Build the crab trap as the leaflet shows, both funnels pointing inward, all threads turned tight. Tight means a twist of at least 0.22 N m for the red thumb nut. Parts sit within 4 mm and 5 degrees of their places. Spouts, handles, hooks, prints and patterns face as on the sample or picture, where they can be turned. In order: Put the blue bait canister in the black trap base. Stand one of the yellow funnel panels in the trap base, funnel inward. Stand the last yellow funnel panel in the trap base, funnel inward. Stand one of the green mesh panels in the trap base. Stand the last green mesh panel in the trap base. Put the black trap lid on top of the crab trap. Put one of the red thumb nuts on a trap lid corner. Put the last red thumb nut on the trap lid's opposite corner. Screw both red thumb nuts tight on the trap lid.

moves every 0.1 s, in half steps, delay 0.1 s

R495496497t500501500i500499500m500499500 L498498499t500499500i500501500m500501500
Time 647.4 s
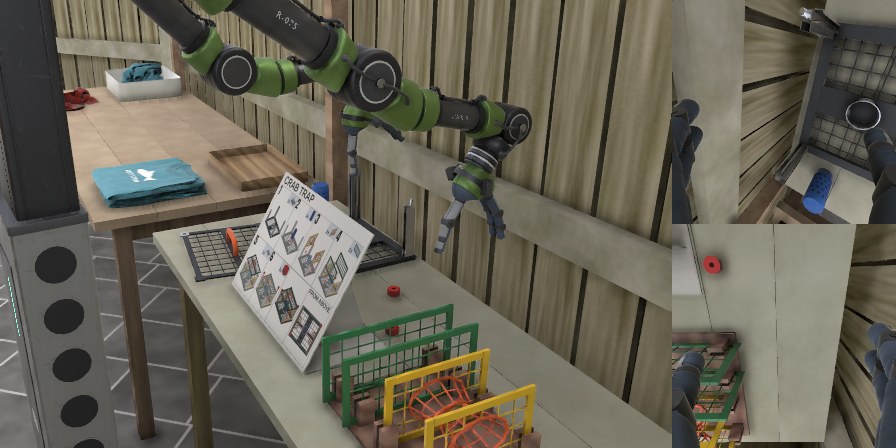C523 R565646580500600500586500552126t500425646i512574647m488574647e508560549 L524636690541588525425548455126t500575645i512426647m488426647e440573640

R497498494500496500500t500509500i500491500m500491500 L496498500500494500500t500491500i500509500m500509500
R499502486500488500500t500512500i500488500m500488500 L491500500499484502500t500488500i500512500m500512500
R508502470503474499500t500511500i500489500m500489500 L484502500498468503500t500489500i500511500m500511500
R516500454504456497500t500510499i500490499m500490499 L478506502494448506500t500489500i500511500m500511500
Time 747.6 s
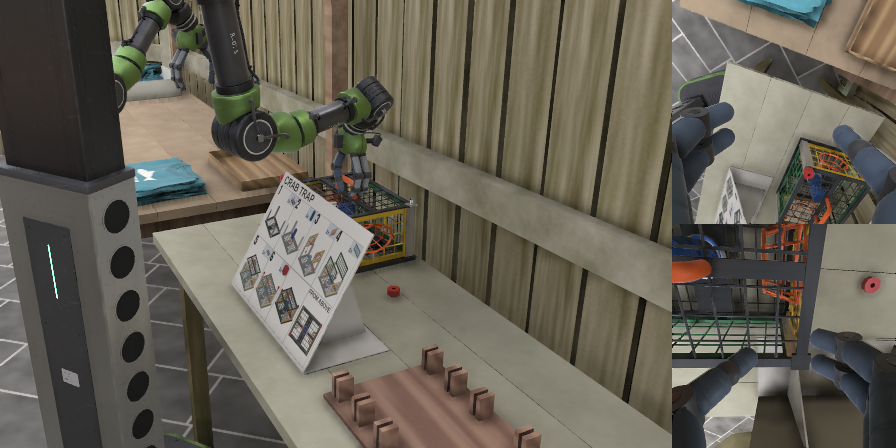C523 R510651656496599489560494420042t500470645i512529646m488529647e453597597 L404601749500600500576500565080t500549646i512452647m488452647e360593672

R584560373505478492500
R579574379505478492500
R573586385505480492500
R560602402505480492500
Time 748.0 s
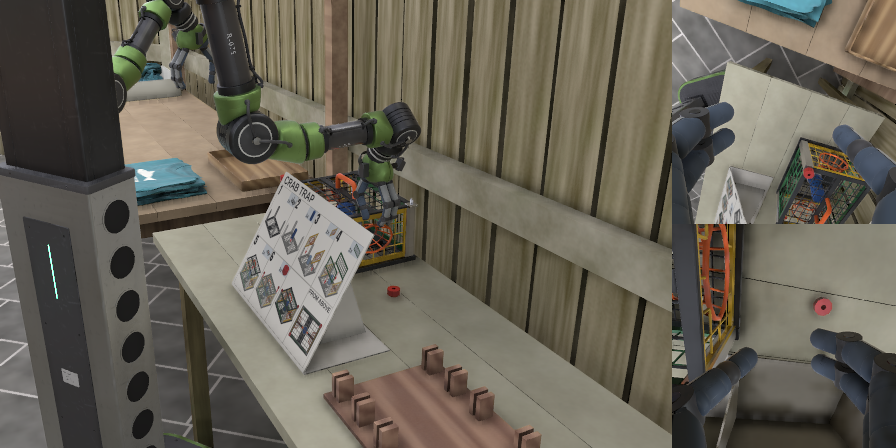C523 R524663636501600493569494428042t500470645i512529646m488529647e456597595 L404601749500600500576500565080t500549646i512452647m488452647e360593672

R548614421505482492500
R530618446503486493500
R516612469502490496500
R505586485
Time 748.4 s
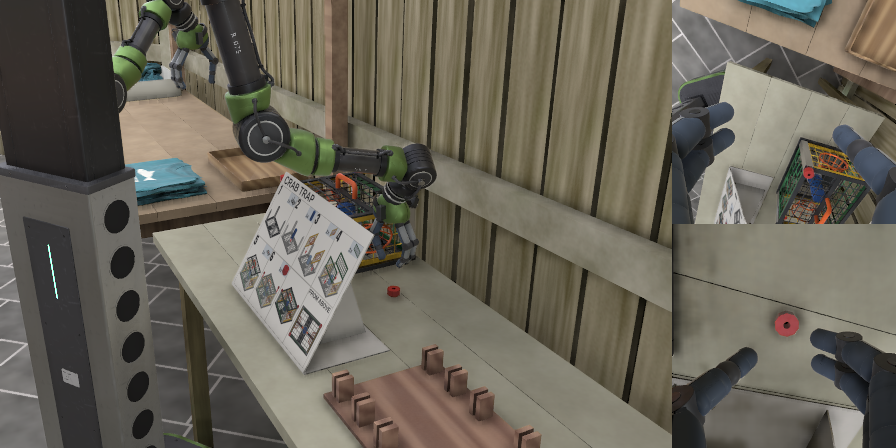C523 R531683625504600496575494434042t500470645i512529646m488529647e464596595 L404601749500600500576500565080t500549646i512452647m488452647e360593672

R501558495499498498500
R499530498
hold
hold
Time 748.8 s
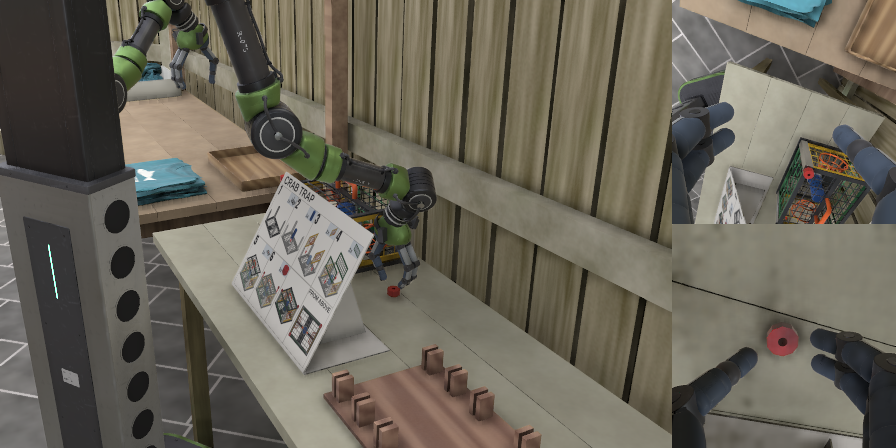C523 R532691625505600496575494435042t500470645i512529646m488529647e467595596 L404601749500600500576500565080t500549646i512452647m488452647e360593672

hold
R500506500502506499500
R501516502502512499500t500503500i500498500m500497500
R500528500t500502500m500498500
R500532500500508500500t500504500i500497500m500496500
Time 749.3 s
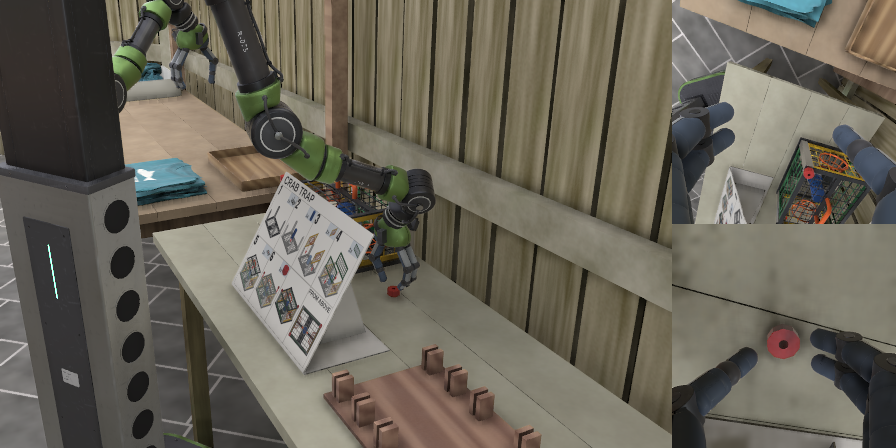C523 R532693625505600496573494431040t500471645i512528646m488528647e469594596 L404601749500600500576500565080t500549646i512452647m488452647e360593672

R499522498t500499500i500501500m500499500
R497510499t500499500i500500501m500501500
R497502499m500501500
hold
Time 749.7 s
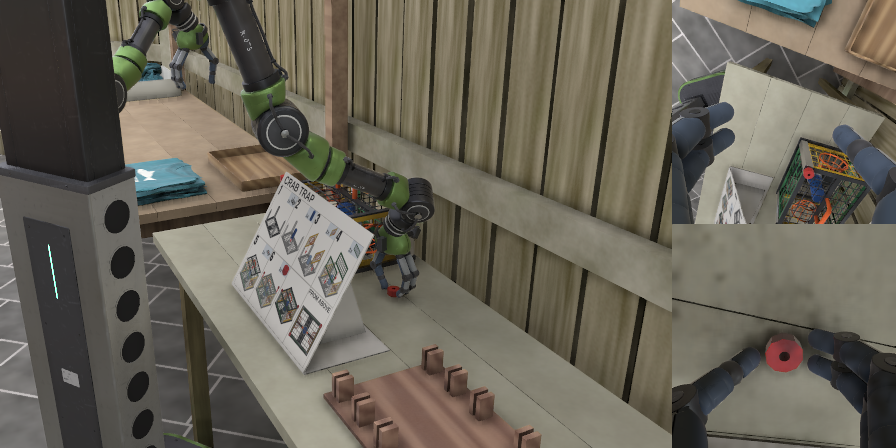C523 R532697625505600496571494430039t500471645i512528647m488527646e471594597 L404601749500600500576500565080t500549646i512452647m488452647e360593672

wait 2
Ri500500499
R500500500
R499506498
R499510498
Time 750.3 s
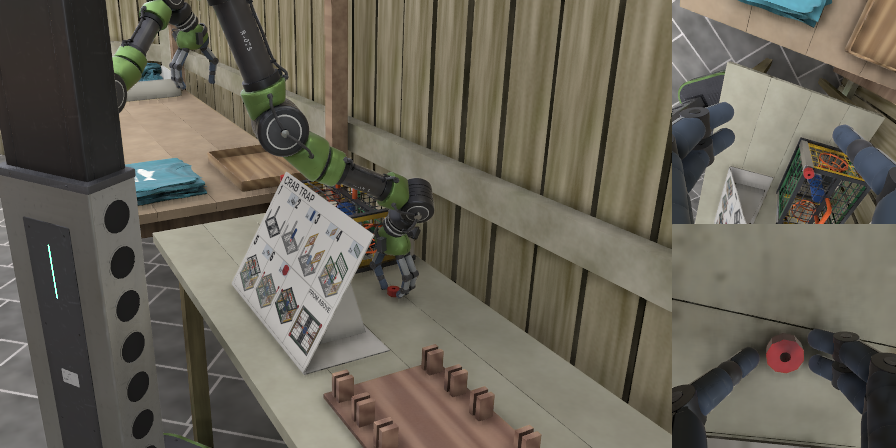C523 R532697625505600496571494430039t500471645i512527646m488527647e471594597 L404601749500600500576500565080t500549646i512452647m488452647e360593672

R499512498
R497510499
R499498498t500500501
hold
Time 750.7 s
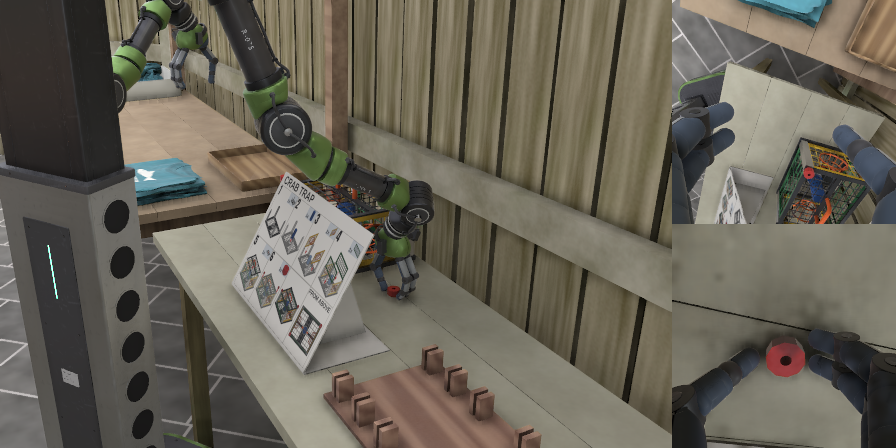C523 R532698625504600496571494430038t500472645i512527646m488527647e472593597 L403601749500600500576500565080t500549646i512452647m488452647e360593672

R499498498
hold
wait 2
Rt500505500i500496500m500495500
hold
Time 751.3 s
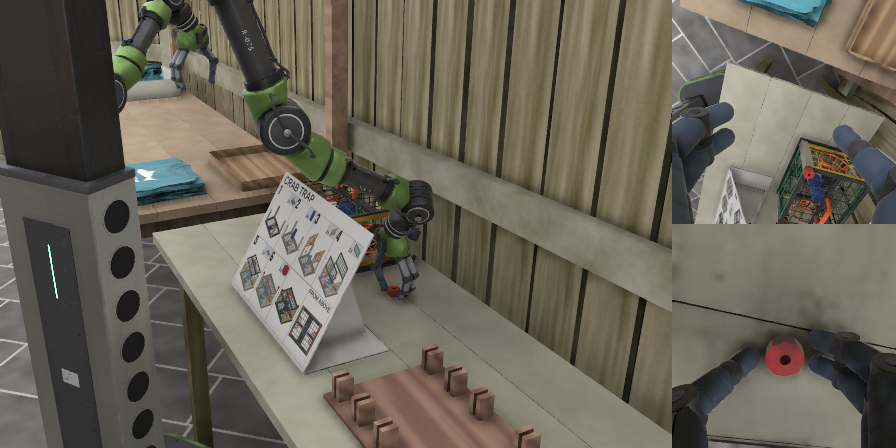C523 R532698625505600496571494430039t500472646i512527646m488527647e472593597 L404601749500600500576500565080t500549646i512452647m488452647e360593672

R499498498t500505500i500496500m500495500
Rt500505500i500496500m500495500
Rt500505500i500496500m500495500
Rt500505500i500496500m500495500
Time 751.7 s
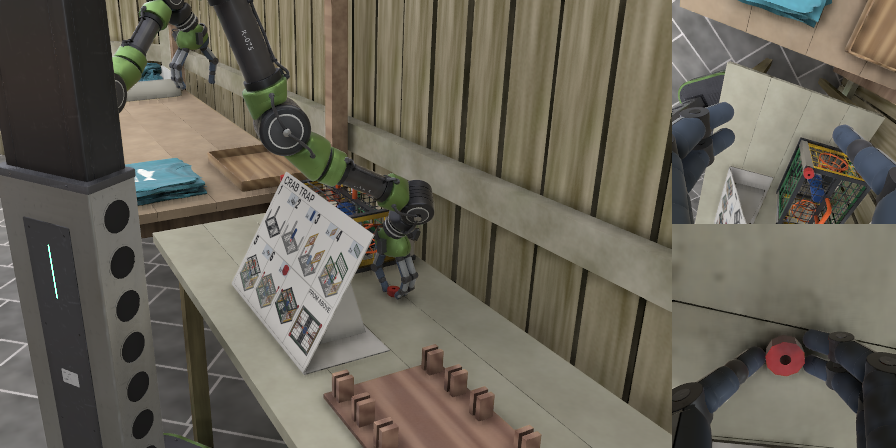C523 R532698625505600496571494430027t500478646i512522646m488521647e472593597 L404601749500600500576500565080t500549646i512452647m488452647e360593672

Rt500501500i500496500m500500499
Ri500496501m500500499
Rt500499500i500496501
Rt500503499i500500499m500499500
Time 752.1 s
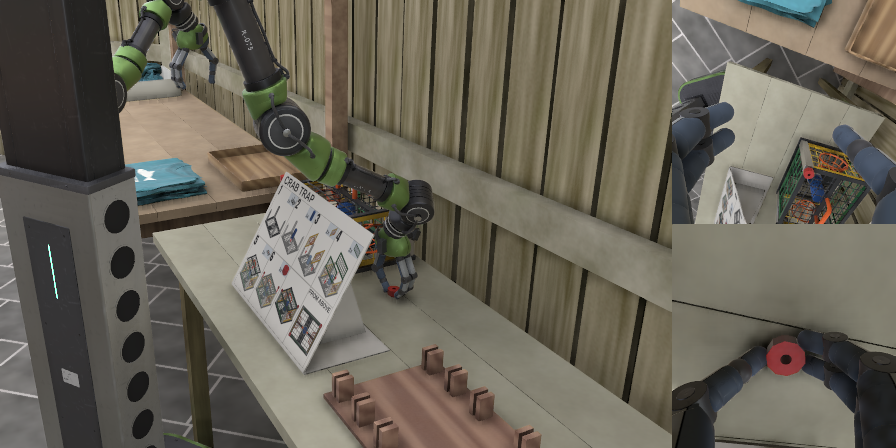C523 R532698625505600496571494430024t500479646i512519647m488521646e471593597 L404601749500600500576500565080t500549646i512452647m488452647e360593672

Rt500508497i500497498m500496499
Rt500509497m500495499
Rt500507498i500496499
Rt500507498i500494498m500493498
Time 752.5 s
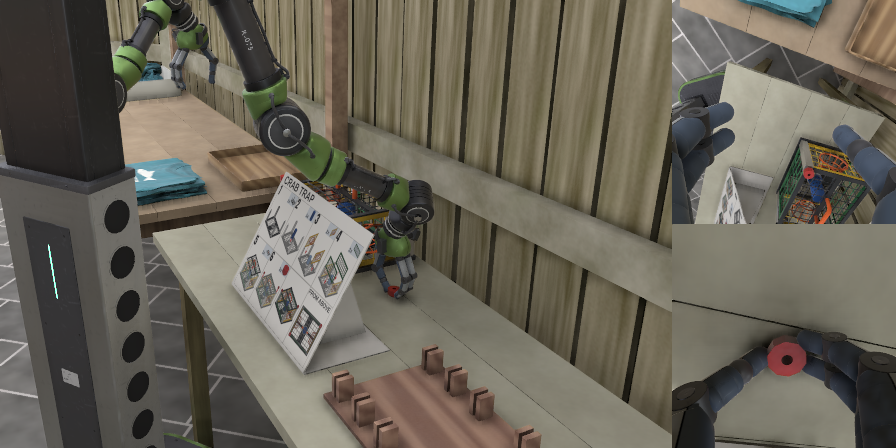C523 R532698625505600496571494430022t500481645i512519646m488521646e471593597 L404601749500600500576500565080t500549646i512452647m488452647e360593672

Rt500508498i500493498m500492498
hold
hold
hold
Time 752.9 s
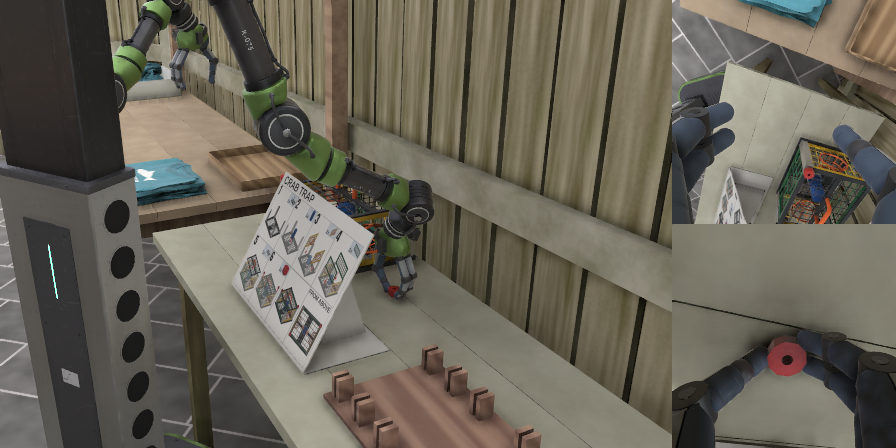C523 R532698625505600496571494430021t500481645i512518646m488520646e472593597 L404601749500600500576500565080t500549646i512452647m488452647e360593672

R497484499 L509502492t500495500i500506500m500505500
R497470499502496499500 L521508485t500489500i500512500m500511500
R497454499502484496500 L545522470500502500500t500489500i500512500m500512500
R498444501504468491500 L566538458500506500500t500488500i500512500m500512500
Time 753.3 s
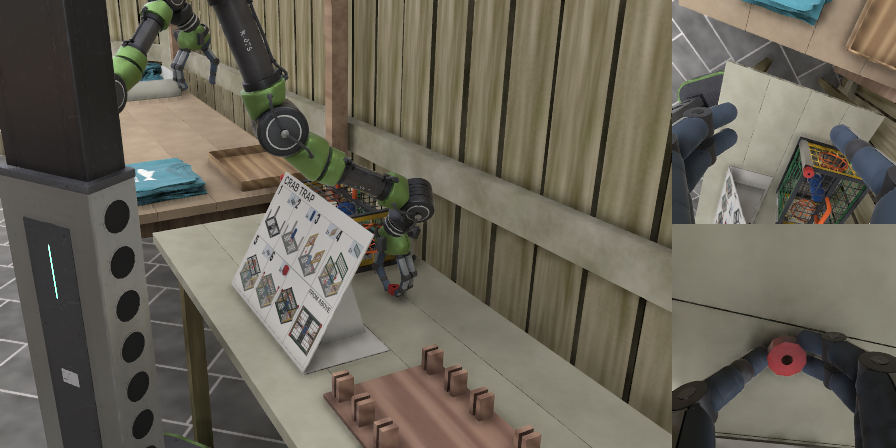C523 R532695625505600496572494431021t500481645i512518646m488520646e468594596 L406602748500600500576500565066t500542646i512460647m488459647e360593670

R498436504507444484500 L589556443499512498500t500498500i500502500m500502500
R499432505508426479500t500509497m500492498 L604570436497514499500t500491498i500507499m500507499
R498430508509412476500t500510496i500492497m500491497 L614578430497518499500t500498500i500501500m500501500
R500430512507408477500t500511496i500491497m500490497 L618580428498518501500t500491498i500506499m500507499
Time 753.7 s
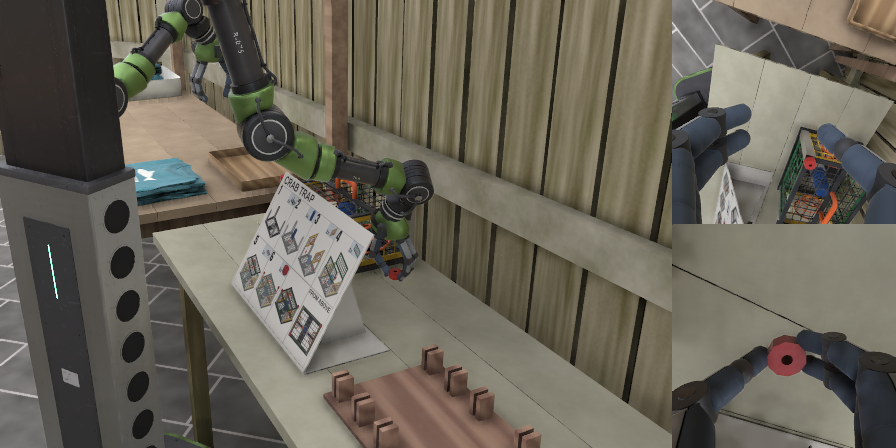C523 R532684626515599504590488458021t500481645i512518646m488520646e461596595 L422612738500600499580501560049t500533645i512468646m488467647e363594665

R502430515507406477500t500512496 L619580427500520500500t500499500i500502500m500502500
R508432516507404477500t500511496 L619580430500520500500t500494499i500505499m500505499
R508434516505404478500 L620580431500520500500t500502501i500500501m500500501
R509436518505404478500 L618580432500520500500
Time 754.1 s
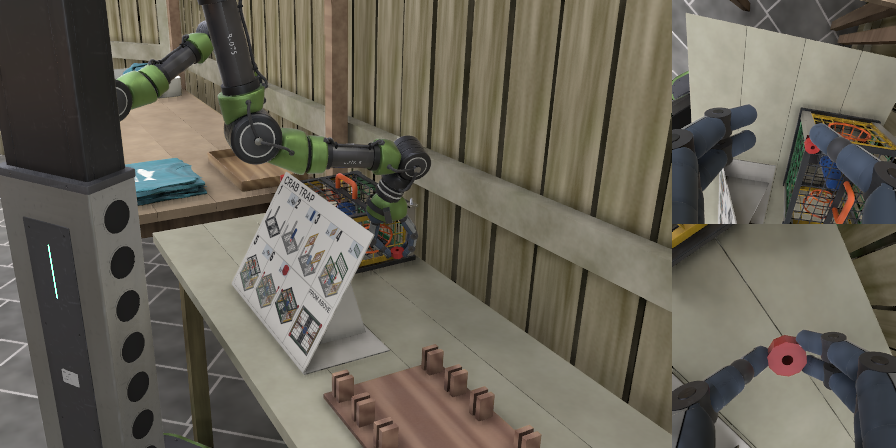C523 R533672629523596519596475511021t500481645i512518646m488520646e457597594 L443626726498600498587502550040t500528644i512472646m488471646e368594662

R511438519504404479500 L611584437500520500500
R513440520504404479500 L598584445500520500500
R516440523502404480500 L571582459501516497500
R517442525500404481500 L544574476501512497500
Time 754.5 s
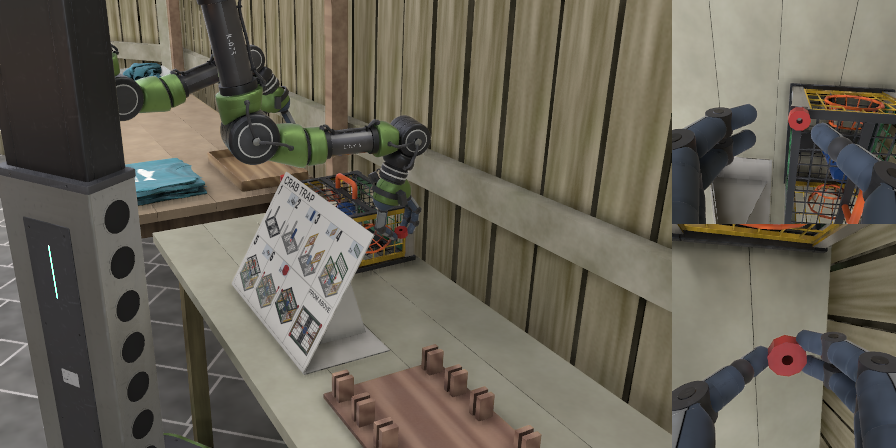C523 R536662632519592534571463560021t500481645i512518646m488520646e456597595 L462641716497600499592504539044t500531645i512470647m488470647e375592663

R517442527499404479500 L519562489
R516444530499402479500 L505544497
R517446532499402479500t500509497i500492498m500491497 L497526499
R518448533497402480500t500507498i500494498m500492497
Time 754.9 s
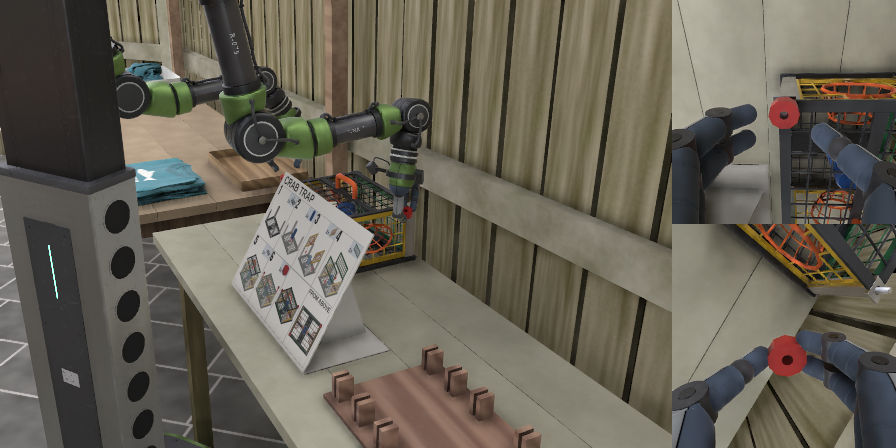C523 R539652638508590542523458588021t500481645i512518646m488520646e459596597 L466651714497600499593503536044t500531645i512470647m488470647e377591663

R518452538495404480500t500508498i500493498m500491497
R518454541495404480500 L497498499500500500500
R517456546493404481500t500508498i500494498m500493498
R516458549493404481500
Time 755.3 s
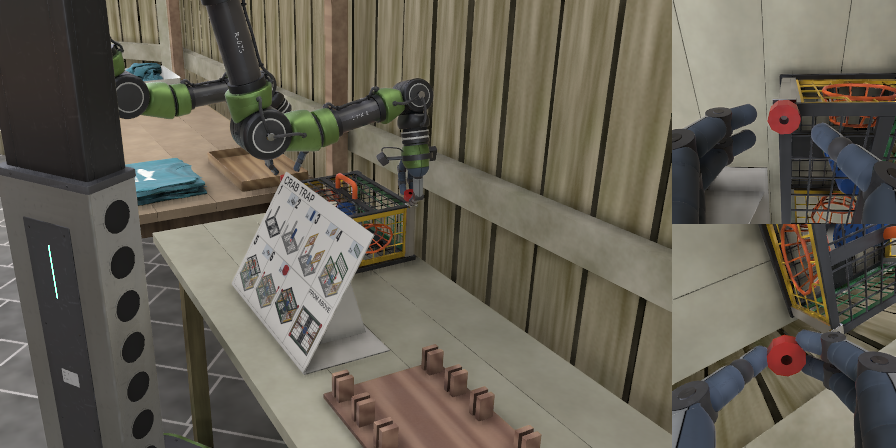C523 R542644644494591540466460585021t500481645i512518646m488520646e463596600 L466652714498600499593503536044t500531645i512470647m488470647e377591663

R512462554492404479500t500509497i500493498m500492498
R512466558492404479500i500494498
R510470562489404478500t500510496i500493497m500491497
R507476566487406480500t500511496i500492497m500490497
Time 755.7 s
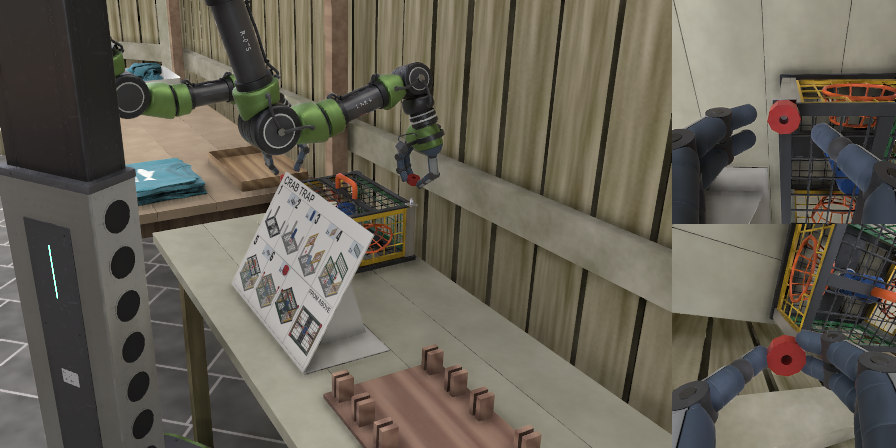C523 R545638654485594529421471554021t500481645i512518646m488520646e466594604 L466652714498600499593503536044t500531645i512470647m488470647e377591663

R507482569486406478500i500491497
R503490571486406478500t500511496
R499502571486406478500
R495514569485408479500
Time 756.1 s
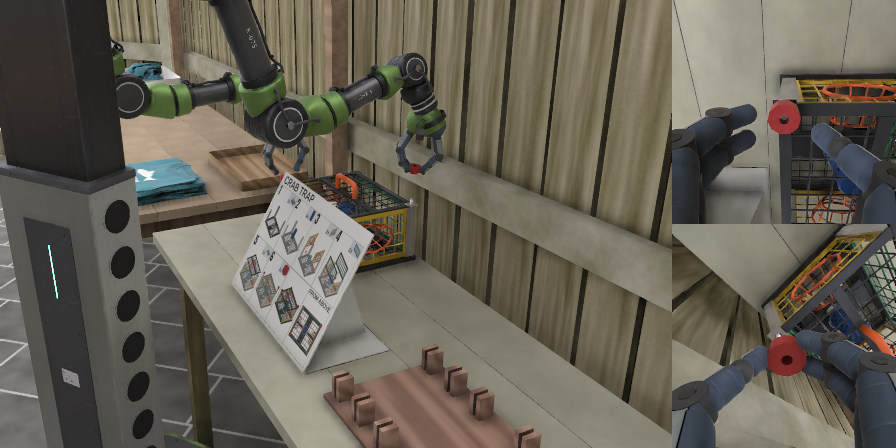C523 R546636665485598512401485504021t500481645i512518646m488520646e468593609 L466652714498600499593503536044t500531645i512470647m488470647e377591663

R496526554486418481500
R495536538488432484500
R495540519493456488500
R495536508t500509497i500493498m500491497
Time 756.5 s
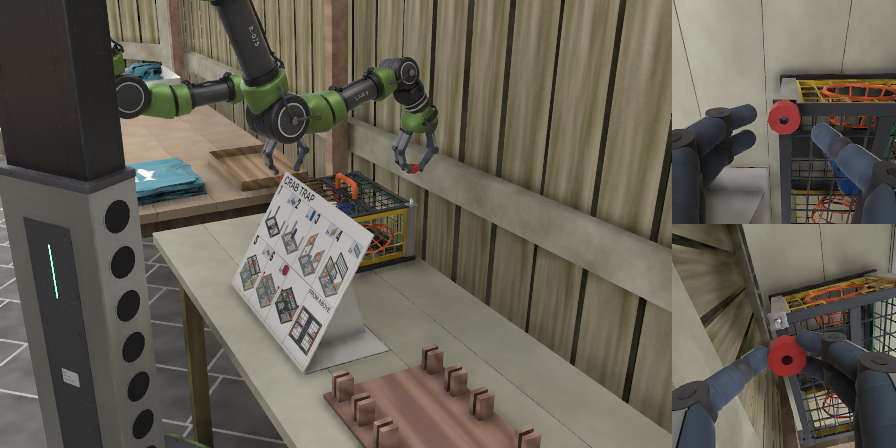C523 R546641674493600498409493459021t500481645i512518646m488520646e468592612 L466652714498600499593503536044t500531645i512470647m488470647e377592663

R496524500t500507498i500494498m500492497
hold
hold
hold
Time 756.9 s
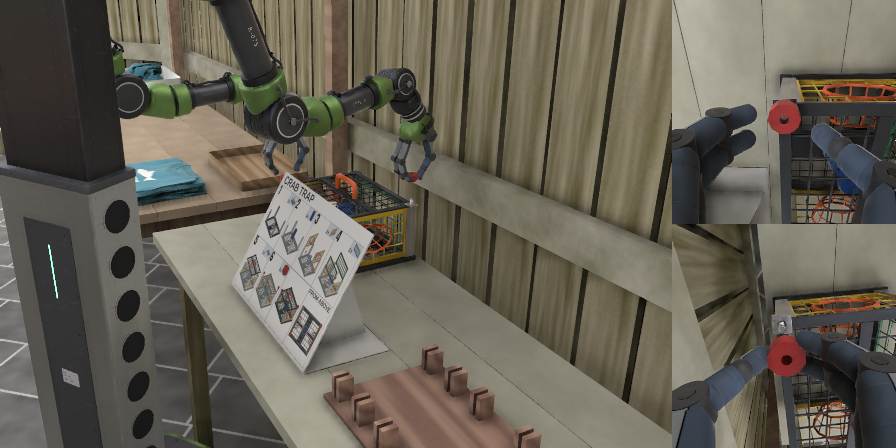C523 R546645675495600497411495454021t500481645i512518646m488520646e468592611 L466652714498600499593503536044t500531645i512470647m488470647e377592663

R499498498
R499500498
R499508498
R499520498501498502500
R499534498
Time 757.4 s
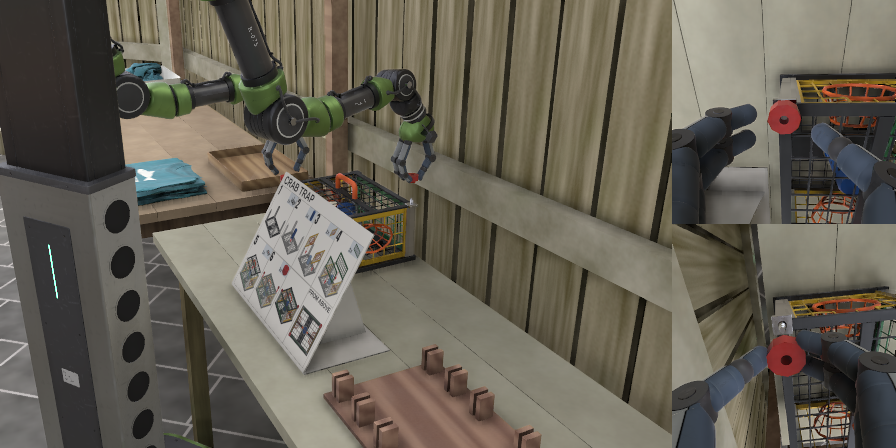C523 R546646675495600497411495454021t500481645i512518646m488520646e468592611 L466652714498600499593503536044t500531645i512470647m488470647e377591663

R498544497
R499544498502500499500
R496536498
R497520499
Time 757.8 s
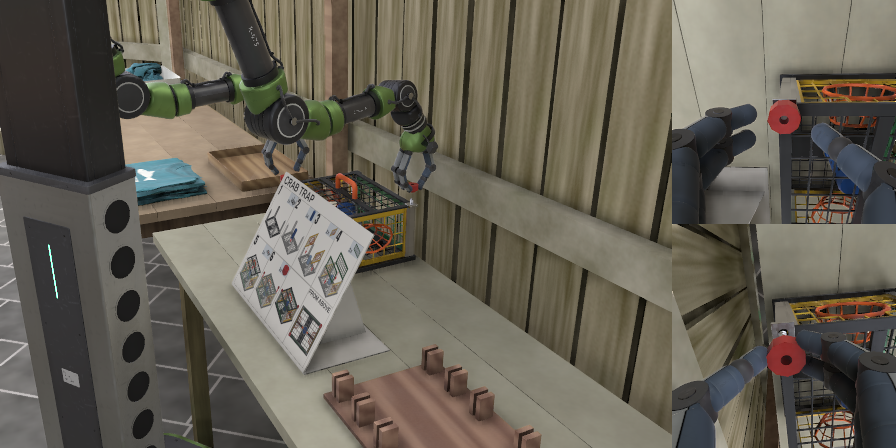C523 R547653674495600498412494453021t500481645i512518646m488520646e468592611 L466652714498600499593503536044t500531645i512470647m488470647e377591663

hold
R497500499
hold
hold
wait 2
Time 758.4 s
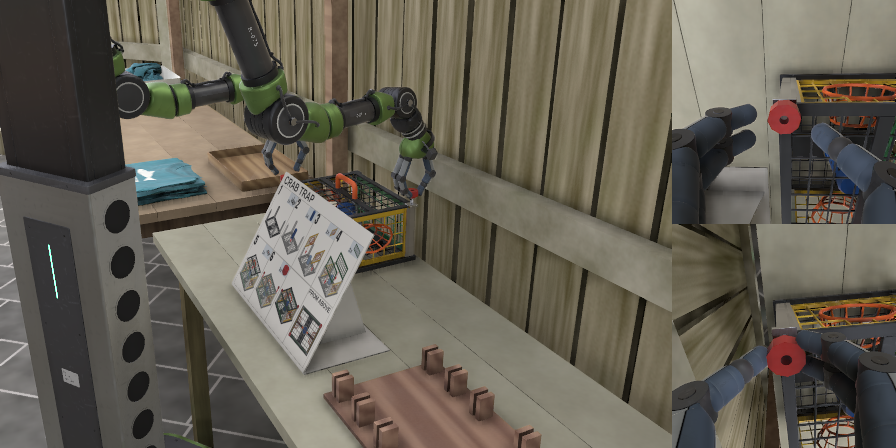C523 R547655674495600498412495453021t500481645i512518646m488520646e468592611 L466652714498600499593503536044t500531645i512470647m488470647e377592663

R496496500
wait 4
R497500499
R497502499
R497506499
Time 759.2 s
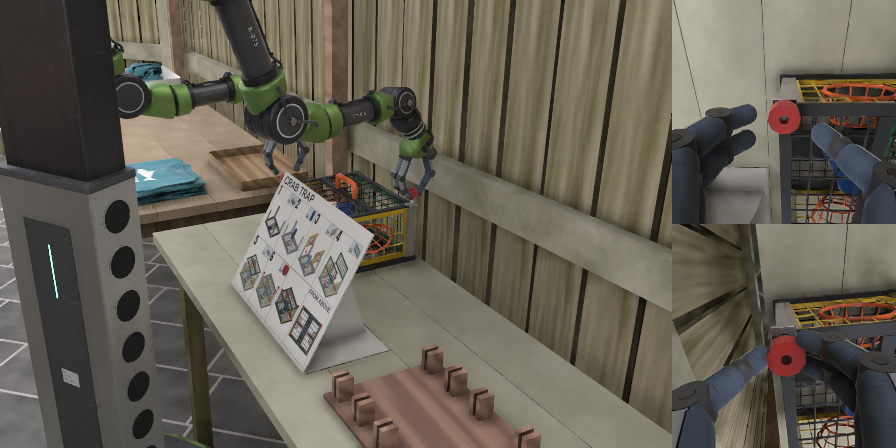C523 R546655675495600498412495453021t500481645i512518646m488520646e468592611 L466652714498600499593503536044t500531645i512470647m488470647e377591663

R497508499
R497512499
R497512499
R495512499
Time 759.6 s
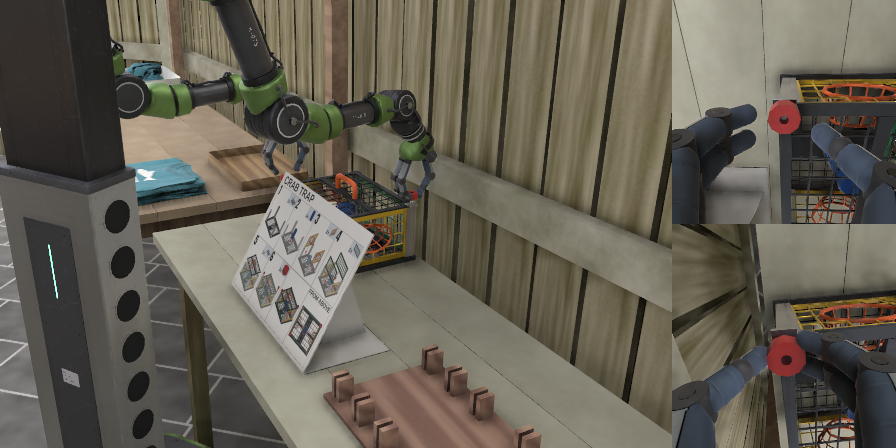C523 R546658675495600498412495453021t500481645i512518646m488520646e468592611 L466652714498600499593503536044t500531645i512470647m488470647e377591663

R495510499
hold
hold
Rt500509497
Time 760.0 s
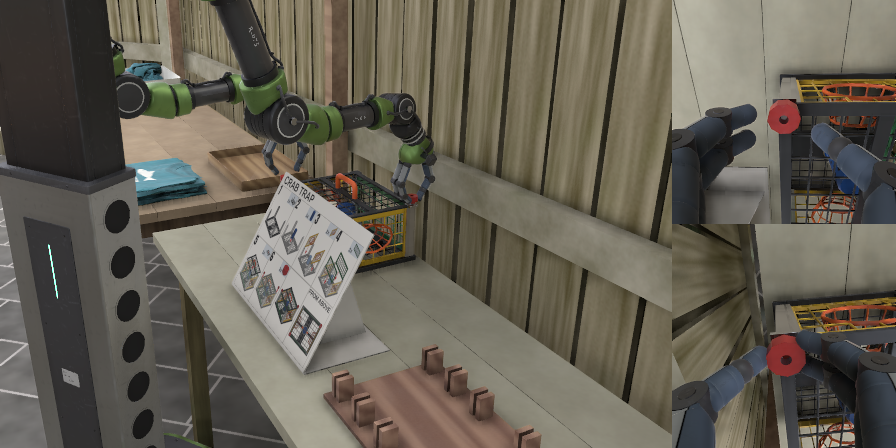C523 R546659675495600498412495453021t500481645i512518646m488519646e468592611 L466652714498600499593503536044t500531645i512470647m488470647e377591663

Rt500511496i500493498m500491497
R497500499t500512496i500492498
L498504501500502500500t500495500i500506499m500506499
Rm500490497 L498512501500508500500
L498522501500514500500t500495500i500505500m500506500
L497530499500518500500t500495500i500504500m500505500
L497530499500520500500t500495500i500504500m500505500
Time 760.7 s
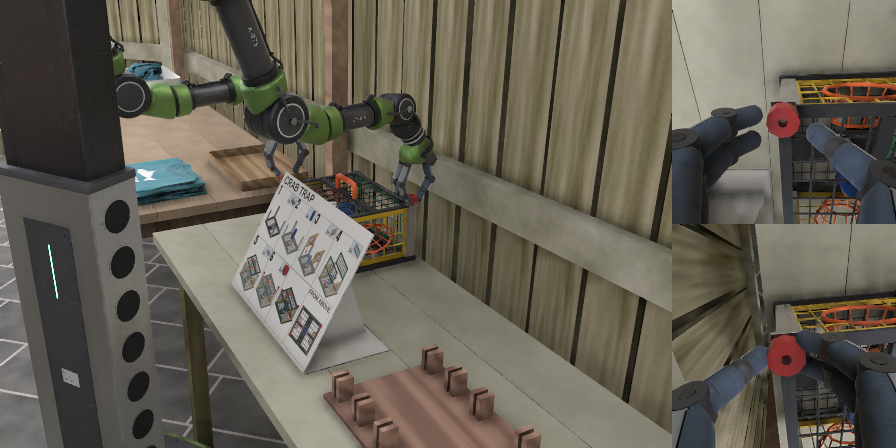C523 R546659675495600498412495453020t500481645i512518646m488519646e468592611 L466655714497600499595503531034t500526645i512475646m488476647e377591663

L497524499500518500500t500495500i500505500m500505500
L497512499501516497500t500495500i500505500m500505500
Lt500495500i500504500m500505500
Lt500499500i500501500m500501500
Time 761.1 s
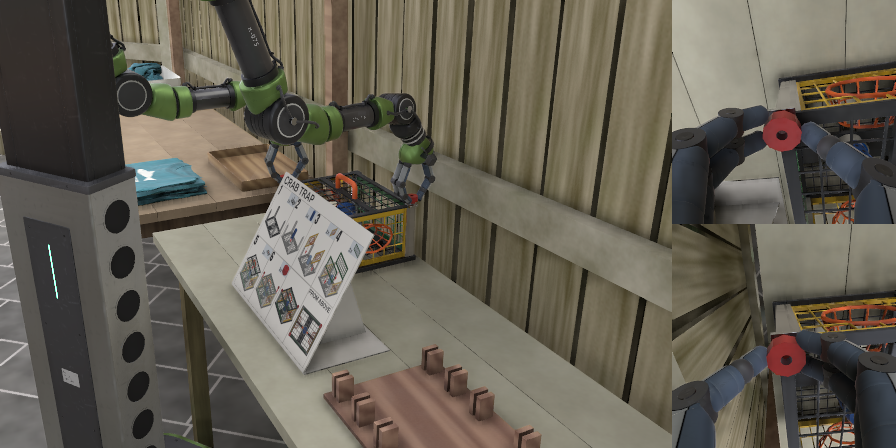C523 R546659675495600498412495453020t500481645i512518646m488519646e468592611 L466659714498600499598502521024t500521646i512480647m488480647e377591664

Lt500495498i500503499m500504498
L497502499t500490496i500507497m500508497
Lt500487495i500510497m500510497
Li500509497m500510497
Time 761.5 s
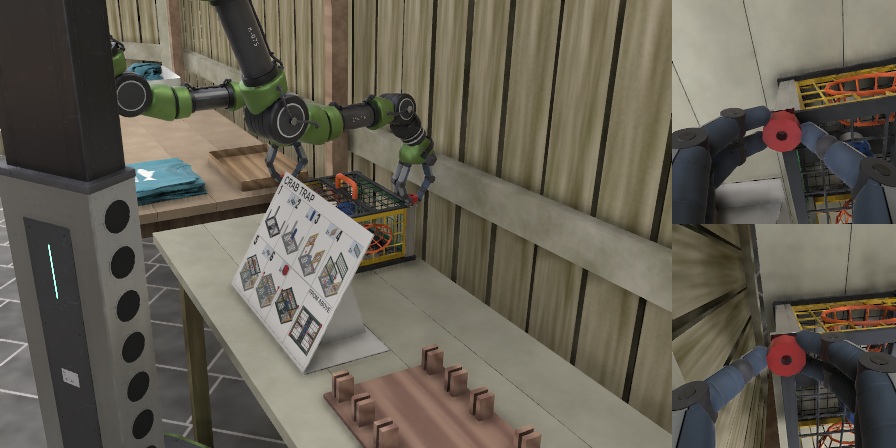C523 R546659675495600498412495453020t500481645i512517646m488519646e468592611 L466659714498600500598502520021t500519645i512482646m488481646e377591664

hold
R496498500499506498500 L497500499500506500500
R495498499501518497500 L497500499500518500500
R495498499501528495500 L497500499500528500500
R495498499502528496500 L497500499500528500500
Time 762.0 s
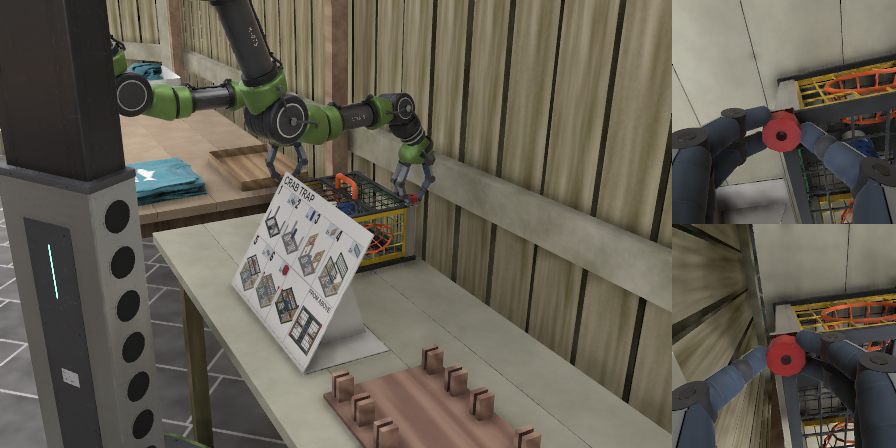C523 R546659674496600499408496461020t500481645i512517646m488519646e467592611 L466659714498600500599502512021t500519645i512482646m488481646e378591665

R495498499501542497500 L496500498500538500500
R496498498500576500500 L496500498500560500500
R496498498498608501500 L496500498500584500500
R496498498500630500500 L495500499500598500500
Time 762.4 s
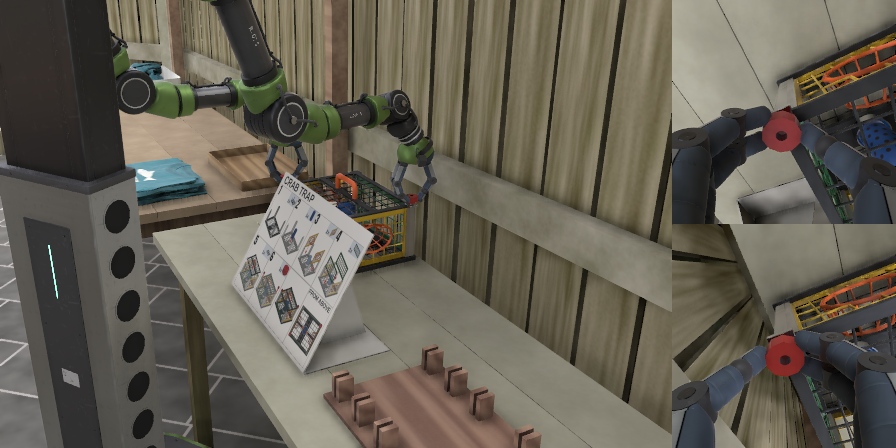C523 R546659674496600500400496498020t500480646i512517646m488518645e468591614 L466659714497600501598503480020t500519645i512482646m488482646e380589667

R496498498499636498500 L496500500500604500500
R496498498499638498500 L496500500499606498500
R496498498497638499500 L496500500497606499500
R497498499497638499500 L496500500498604501500
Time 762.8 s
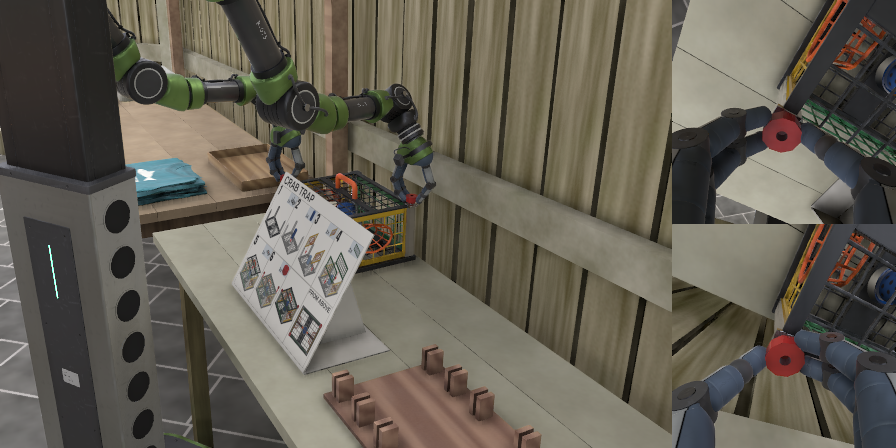C523 R546659674498600504429496571020t500480646i512517646m488518645e476586623 L466659714499600502568503427020t500519645i512482646m488482646e387584674

R497498499498636501500 L496500500500604500500
R496498498498636501500 L496500500500604500500
R496496498498616501500 L496498500498590501500
R496496498497574502500 L496498500498558501500
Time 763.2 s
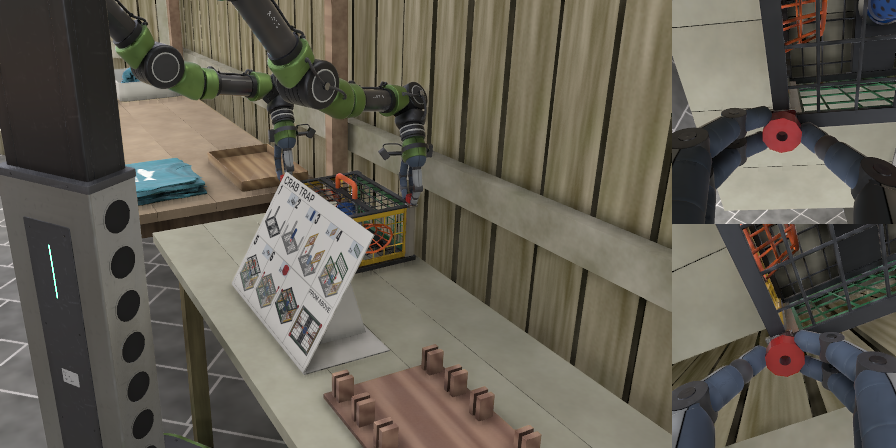C523 R546659674500600504500496600020t500480646i512517646m488518646e486577632 L466659713500600502515502401020t500519645i512482646m488482646e396576681

Rt500508497i500496498m500495498
hold
hold
hold
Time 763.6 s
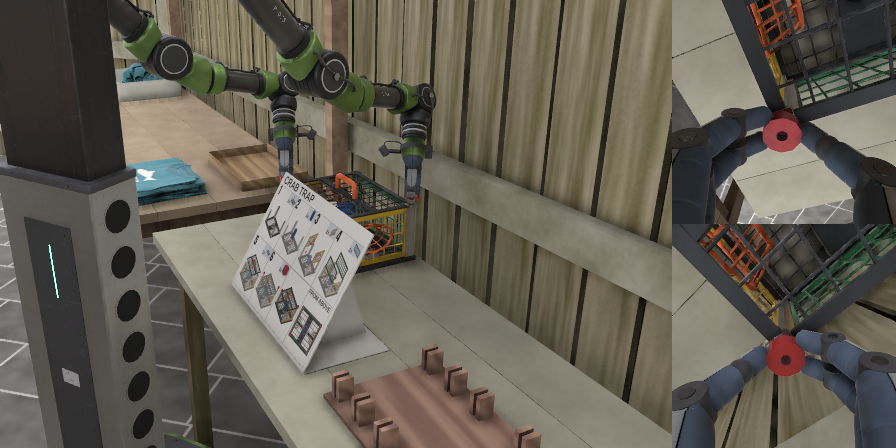C523 R546659674500600503515497599021t500481645i512518646m488519646e489574633 L466659713500600502503502400020t500519645i512482646m488482646e398574682

Rt500504499i500497499m500496499 L498498501503498501500t500493498i500504499m500505499
R497496499502496499500t500501500i500499500m500499500 L498498501503496501500t500499500i500501500m500501500
R497496499502494499500t500498500i500501500m500501500 L496500500500494500500t500501500i500499500m500499500
R497498499500492500500t500497500i500503500m500503500 L496500500500490500500t500502500i500497500m500497500
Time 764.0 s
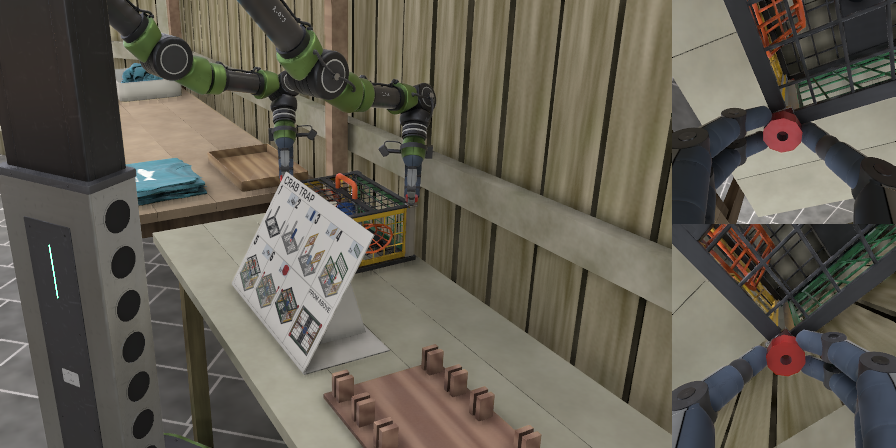C523 R546659674500600503513497599023t500479646i512518646m488520646e488575633 L466659714500600502505502400023t500521645i512481646m488481646e398574682

R497498499499488498500t500496500i500504500m500504500 L497500499500486500500t500503500i500496500m500496500
R497498499499476498500 L497500499500478500500i500496500
R497498499500440500500t500497500i500503500 L497498499500448500500t500502500
R497496499500400500500 L497496499502416499500m500498500
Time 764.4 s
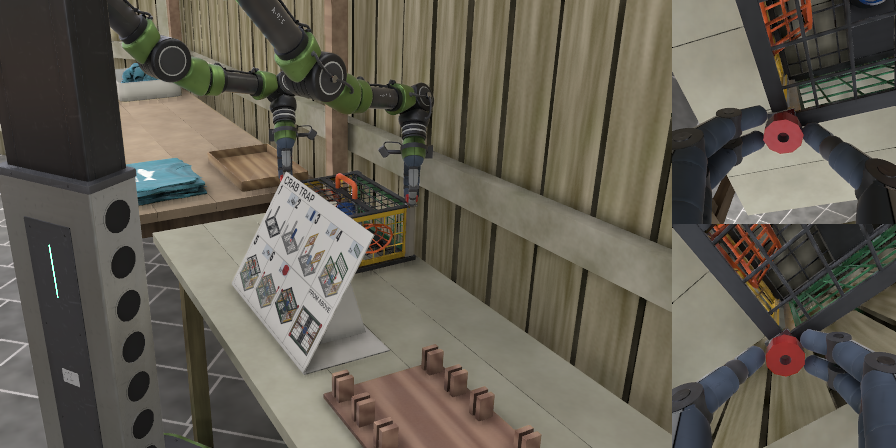C523 R546659674500600503498497600031t500475646i512522646m488524646e486577632 L466659714499600502519502402030t500524645i512477646m488478646e396576681

R496498498500370500500i500502501 L496498498502392499500t500501500i500499500
R496496498502358499500m500501501 L496496498502384499500
R496496498499356498500 L496498498499380498500i500499500m500499500
R496496498499356498500i500501500 L497498499499380498500t500501500
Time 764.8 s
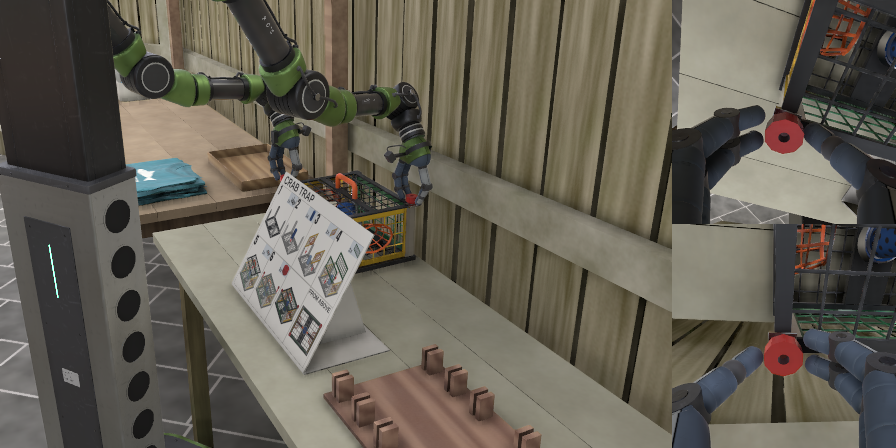C523 R546659674497600503427496568033t500474646i512524647m488525647e476586624 L466659714497600502575503434032t500525645i512477646m488476647e386585673

R497498499501356497500 L497500499499380498500
R499500498502356499500 L497498499502382499500
R499498498502362499500 L499498498502386499500
R499498498501370497500 L501498497502392499500i500499500
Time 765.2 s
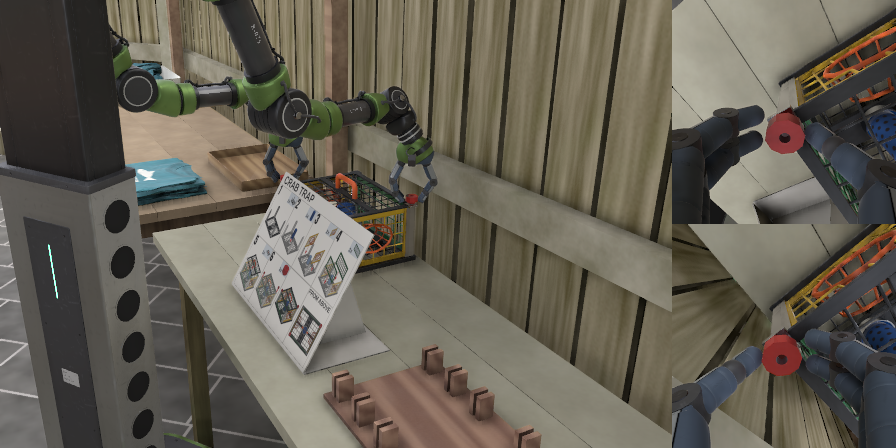C523 R546659674495600499401495490034t500474646i512525647m488525647e468592614 L465659714496600500600504498033t500526645i512476646m488476647e379590666

R500496500502402496500 L501498497501418497500
R502498499502444496500 L502498499501454497500
hold
hold
